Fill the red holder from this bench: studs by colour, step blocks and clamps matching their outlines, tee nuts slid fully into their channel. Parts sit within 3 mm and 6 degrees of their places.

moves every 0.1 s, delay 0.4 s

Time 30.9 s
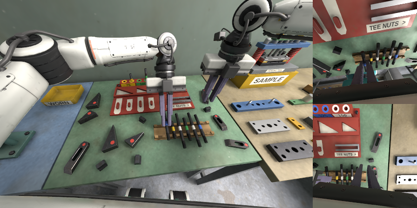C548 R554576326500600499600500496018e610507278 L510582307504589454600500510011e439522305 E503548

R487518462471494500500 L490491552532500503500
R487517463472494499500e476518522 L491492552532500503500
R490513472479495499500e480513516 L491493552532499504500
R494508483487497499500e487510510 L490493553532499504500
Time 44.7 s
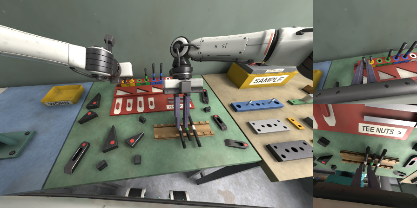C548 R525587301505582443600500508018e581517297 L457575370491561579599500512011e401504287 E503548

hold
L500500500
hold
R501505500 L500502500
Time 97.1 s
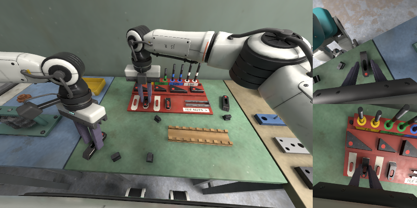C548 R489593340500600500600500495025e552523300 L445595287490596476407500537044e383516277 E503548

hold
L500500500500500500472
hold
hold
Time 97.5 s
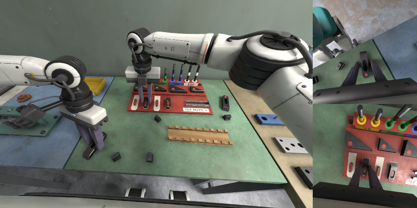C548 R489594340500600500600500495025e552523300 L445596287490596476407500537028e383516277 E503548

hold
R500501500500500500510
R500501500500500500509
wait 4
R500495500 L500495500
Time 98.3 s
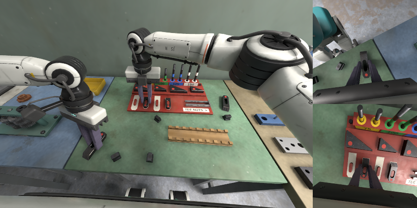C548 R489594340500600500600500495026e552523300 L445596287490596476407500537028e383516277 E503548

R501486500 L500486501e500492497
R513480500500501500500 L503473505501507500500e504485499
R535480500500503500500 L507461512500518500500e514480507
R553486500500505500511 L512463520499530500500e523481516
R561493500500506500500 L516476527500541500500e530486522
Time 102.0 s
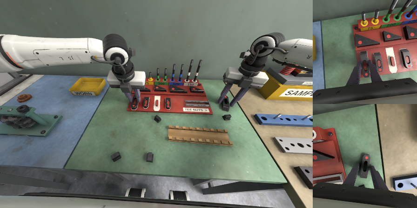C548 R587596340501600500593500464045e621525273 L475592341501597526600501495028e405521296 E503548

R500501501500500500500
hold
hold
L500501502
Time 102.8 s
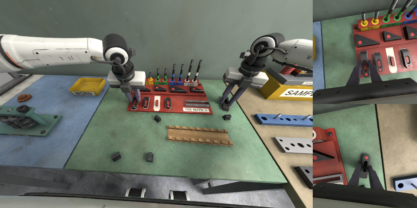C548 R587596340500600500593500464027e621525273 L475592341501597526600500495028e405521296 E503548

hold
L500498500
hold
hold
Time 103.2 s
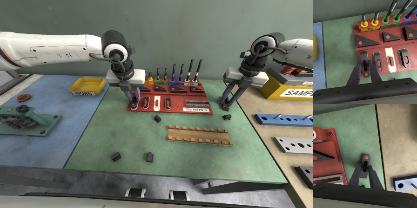C548 R587596340500600500593500464027e621525273 L475589341501597526600500495028e405520296 E503548

hold
L500502500
L500504500
L500505500
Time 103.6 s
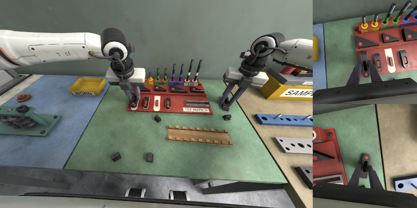C548 R587596340500600500593500464027e621525273 L475589341501596526600500496028e405520296 E503548

L500508500
L500508501
hold
L499508501
L498507500
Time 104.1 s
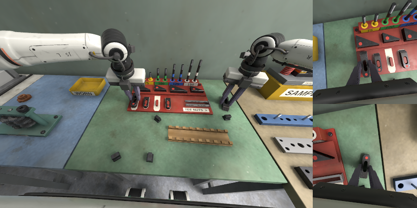C548 R587596340500600500593500464028e621525273 L475589342501596526600500496028e405520296 E503548

hold
L498507498500500500500
L499507498
L500507498
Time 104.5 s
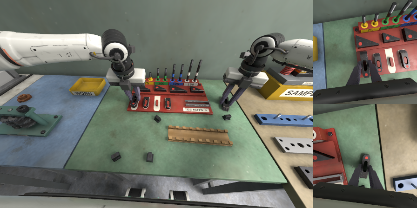C548 R587596340500600500593500464028e621525273 L475590342501596526600500496028e405520296 E503548

L501507498
hold
L501507499
L501507500
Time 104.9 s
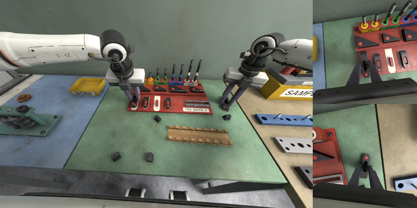C548 R587596340500600500593500464028e621525273 L475590342502596527600500496028e404520296 E503548

hold
L500506501
L500506500
L500506499
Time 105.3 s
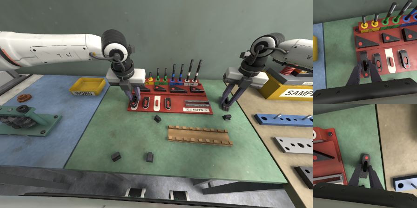C548 R587596340500600500593500464028e621525273 L475590342501596526600500496028e405520296 E503548

L500507499
L500508499
L500511499
L500513499
L500513499
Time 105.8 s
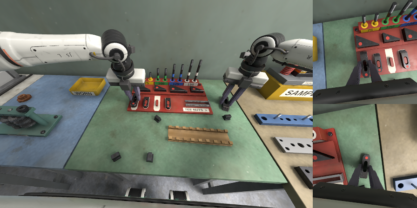C548 R587596340500600500593500464028e621525273 L475590342501596526600500495028e405520296 E503548

hold
hold
L500506498
L500501498
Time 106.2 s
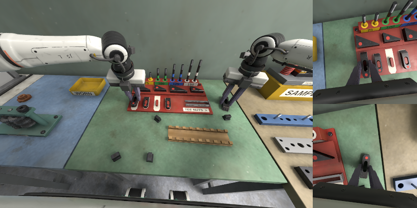C548 R587596340500600500593500464028e621525273 L475591342501596527600500496028e405521296 E503548

L499497496
L499494495
L500494496
hold
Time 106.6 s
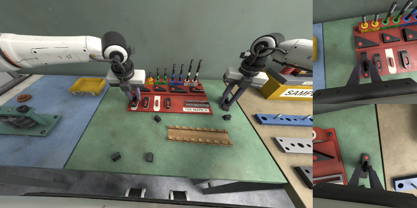C548 R587596340500600500593500464028e621525273 L475590342501596527600500496028e405521296 E503548

hold
hold
hold
hold
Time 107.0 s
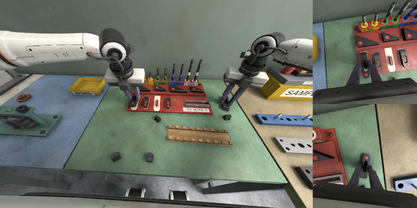C548 R587596340500600500593500464028e621525273 L475589340501596526600500495028e404520296 E503548

hold
L501500501
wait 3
L500501500
L500503500
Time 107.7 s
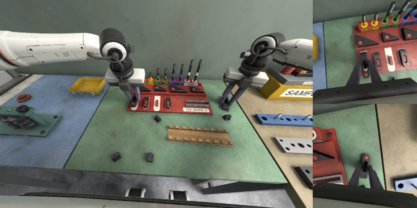C548 R587596340500600500593500464028e621525273 L475589340501596526600500495028e404520296 E503548

L500506500e500499500
L500509500
L499509500
L499509501
hold
L498509500
L499502497
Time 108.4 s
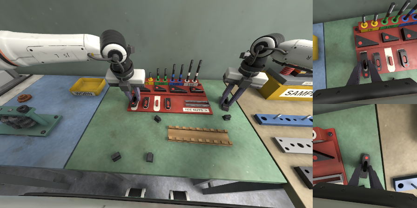C548 R587597340500600500593500464028e621525273 L475589341501596528600500496028e404519296 E503548

L499502496
L500502496
L501502496
hold
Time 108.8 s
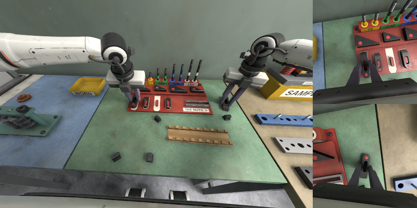C548 R587596340500600500593500464028e621525273 L475591341501596528600500496028e404520296 E503548

L502502497
hold
L502502498
L501502499
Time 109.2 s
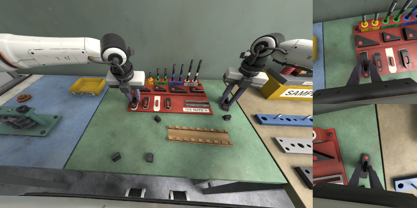C548 R587596340500600500593500464028e621525273 L475591341501596528600500496028e404520295 E503548

L500502499
L500502498
hold
L500503497
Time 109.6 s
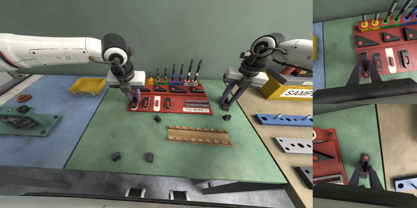C548 R587596340500600500593500464028e621525273 L475591341501596528600500496028e404520296 E503548

L500504497
L500506498
L500509498
hold
L500506498
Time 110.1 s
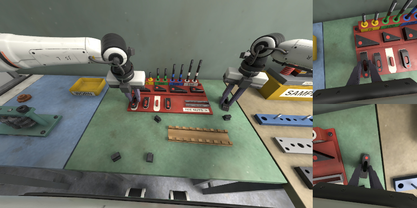C548 R587596340500600500593500464028e621525273 L475591341501596528600500496028e404520296 E503548

L500504499
hold
L500505499498500500510
L500505499498500500509
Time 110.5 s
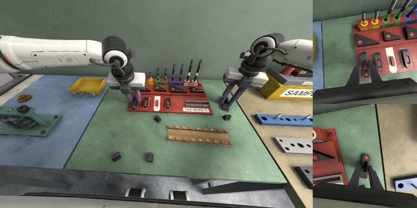C548 R587596340500600500593500464028e621525273 L475593341501596528600500496028e404521296 E503548

hold
hold
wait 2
R500499500 L500498500
R500491500 L500493499
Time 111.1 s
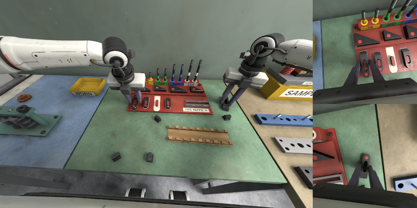C548 R587596340500600500593500464028e621525273 L475594340501596527600500496037e404521296 E503548

R498481500500502500500 L499486495499502500500
R489467500500510500500 L497481479495510501500
R478459500500520500500 L495480462491517501493
R466466500500531500500 L493486450489521502500
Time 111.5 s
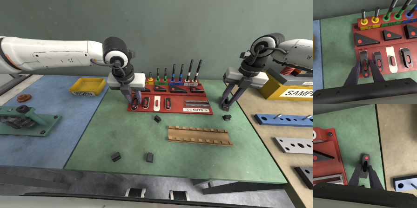C548 R587595340500600500593500464028e621524273 L475592340501597526600500496037e404521296 E503548

R458479500500539500500e482483513 L492494444487524504500
R456490500500543500500e479485515 L493498441487526506500e495496496
R455496500500544500500e478489516 L492499440487526507500e500495498
R454499500501544500500 L492500441488526508500e505496502
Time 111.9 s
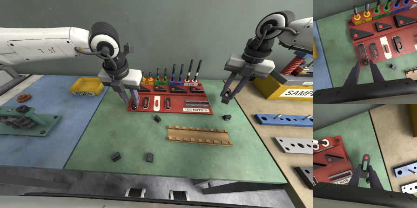C548 R581582340500600500583500445028e619520274 L474585329504598517598500478037e401518293 E503548

R454499501501544500500 L493500442488525509500e510495506
R454499501500544501500 L493501445490524509500
R455500501500544501500 L494503451492521509500
R454500500501544500500 L496506465494515507500
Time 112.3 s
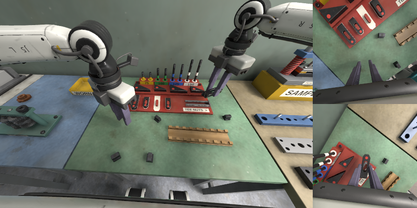C548 R558578340501600500525500403028e607513283 L470584300496600496579501438030e398516291 E503548

R454499500501544500500 L498508480496508504500
R454499500501544501500 L498506491498503502500
R455500500500544500500e464492509 L499502498499501500500
R455502500500544500500e461492508
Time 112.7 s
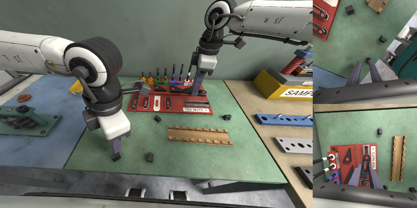C548 R538578340501600500460500409028e593510290 L468585279481598488556501417030e405515295 E503548

R455505501501543500500e461496507
R457512501501541500500e463501505
R463520500500536501500e467506505
R477522500500523501500
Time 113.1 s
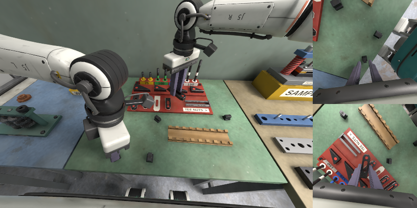C548 R518579340501600499412500453028e577507294 L467587277480597487554500416030e407516296 E503548

R491519500501510500500
R498510500 L501500500
hold
hold
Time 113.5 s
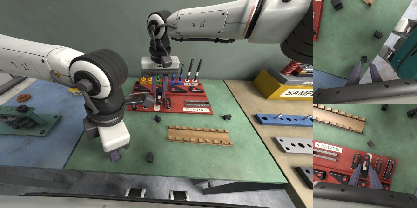C548 R503586340500600499400500502028e563508297 L467586277480597487554500416030e407516296 E503548

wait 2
R501502500 L500506499
R501504500 L499511499
R500506499 L499513500e501503501
R500507499 L500511500
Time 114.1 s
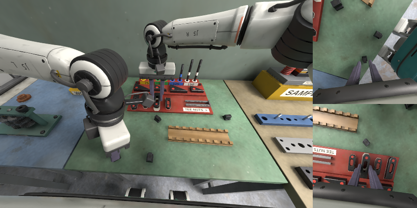C548 R502589340500600500400500505028e562509297 L467586277480597487554500416030e407516296 E503548

R500507500 L500507500
R500506500 L500505500500500500470
R499503500 L500503500
hold
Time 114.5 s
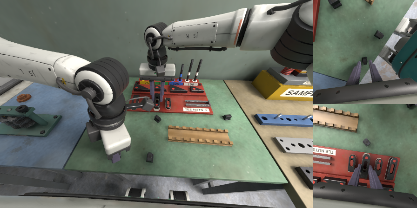C548 R502591340500600500400500505028e563510297 L467591277480597487554500416030e407517296 E503548

R500500500
hold
hold
R500500500500500500500
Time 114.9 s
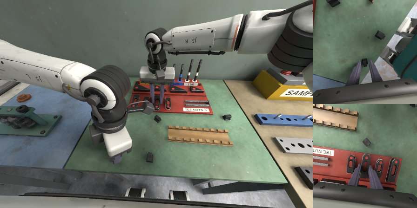C548 R502594340500600500400500505028e562512298 L467593277480597487554500416030e407519297 E503548

hold
hold
R500501500500500500510
R500501500500500500509
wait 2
R500500500
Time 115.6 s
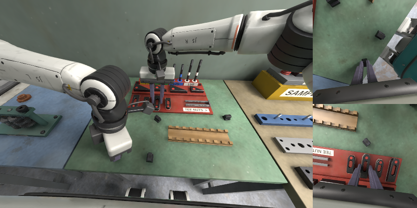C548 R502594340500600500400500505028e563512298 L467593277480597487554500416013e407519297 E503548

hold
R501496500
R501489499
R508481491
R518477478
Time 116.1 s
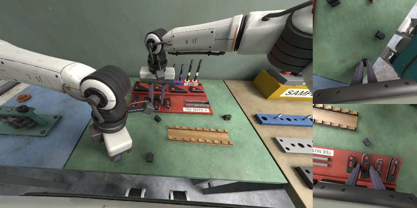C548 R502594340500600500400500505037e563512298 L467593277480597487554500416013e407519297 E503548

R528479467500501500493 L500495500
R534485460499502500500 L500487500
R537490456 L507477506500493500500
R538492455499501500500 L517468516500481500500
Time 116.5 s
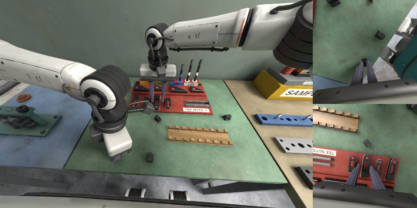C548 R504589338500600500400500504037e565509297 L467593277480597487554500416013e407519297 E503548

R538493455 L527470524500470501500
R538494455499502499500 L533481531500462501500e518487504
R538494455 L537491535500459500500e519491505
R538493455 L538497536501458499500e518494505
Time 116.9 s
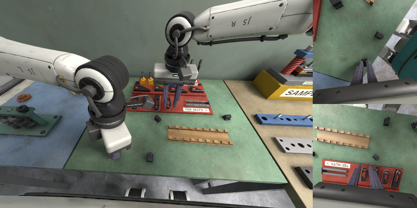C548 R520582319500600501400499506030e589499287 L469586279481597485561500420013e408514296 E503548

R537494457499501500500 L538500536501457500500
R535494459499502500500 L539500536501456500500
R529495466e527506467 L539501536501456499500
R520497476498501499500 L539501536501456499500
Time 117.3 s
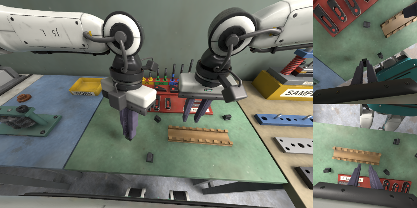C548 R534579302500600501400500508030e603496277 L482578291490597477591500459013e414511298 E503548

R511499487 L538501537501456500500
R504500495 L539501537501456500500e526494502
L539502537501456500500e526493500
R500499500 L539504536501456499500
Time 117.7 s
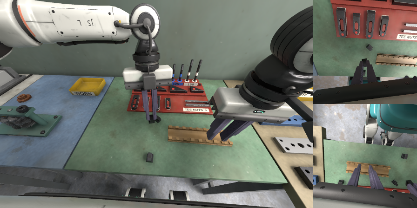C548 R550576284499600501400499510030e621500258 L501578309508597476595500532013e426510301 E503548

L538510535501458500500
L535519533501461500500
L526523524502471499500
L513523512502485499500
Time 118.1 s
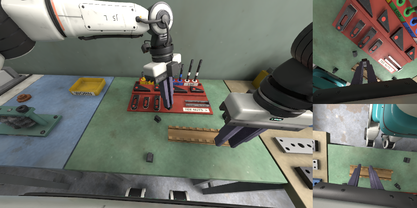C548 R552576282500600500401500510030e622500258 L518578325520597486554501584013e439508302 E503548

L504518504501495500500
L501509501500499500500
L500502500
hold
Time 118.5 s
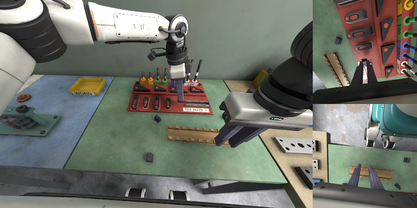C548 R552576282500600500401500510030e622500257 L531586337524597498507500600013e449511302 E503548

hold
hold
L502502500
L504503500
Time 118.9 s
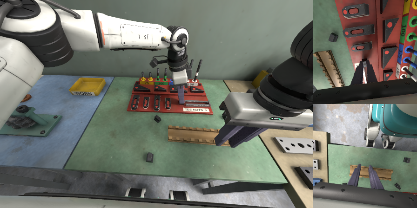C548 R552576282500600500401500510030e622500258 L531590338524597499505500600013e450512303 E503548

L506503500
L508501500
L513500500
L518500499
L516500499
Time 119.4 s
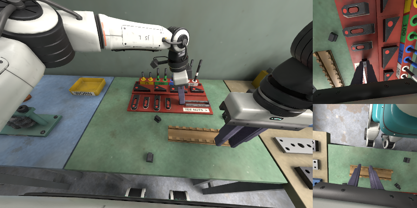C548 R552576282500600500401500510030e622500257 L532590338524597499505500600013e451513303 E503548

L513500499
L508500500
hold
hold
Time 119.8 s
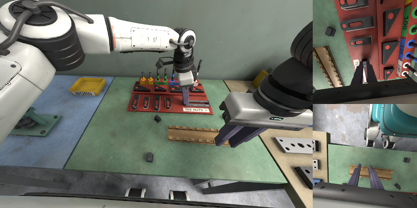C548 R552576282500600500401500510030e622500258 L538591338524597499505500600013e458515302 E503548

L500500500500500500510
hold
hold
hold
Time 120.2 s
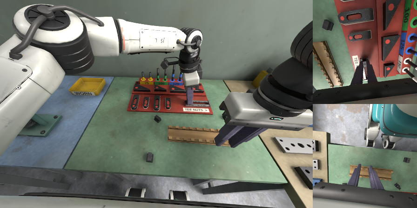C548 R552576282500600500401500510030e622500258 L541591338524597499505500600013e460515302 E503548

hold
hold
R499501500 L499498500
R492502499 L497492499
R483503498 L492485498500502500500
